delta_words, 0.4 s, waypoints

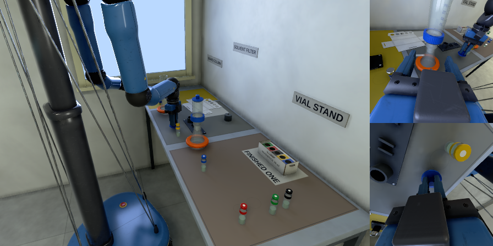R -72 576 1130, 0 100 0, -52 0 -85, 17. L -229 479 1390, 95 18 -24, -24 0 -97, 76. Base. Camera 1419, -1 46 89, 100 2 0

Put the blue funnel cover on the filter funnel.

R right 11 up 117 away 85 ccw 7 close 6 L right 0 B500500500
